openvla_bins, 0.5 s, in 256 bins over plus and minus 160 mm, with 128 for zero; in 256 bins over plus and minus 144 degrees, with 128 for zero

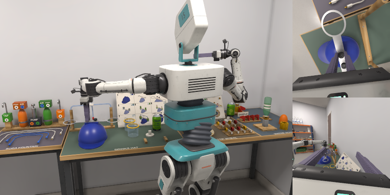R 344 -291 1634, -97 2 24, 23 -18 96, 128. L -403 148 1613, 2 97 26, -1 -26 97, 24. Base. Camera 693, -1 -97 -26

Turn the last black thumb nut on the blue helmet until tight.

128 128 128 128 128 128 255 128 128 128 129 180 142 1 128 128 128
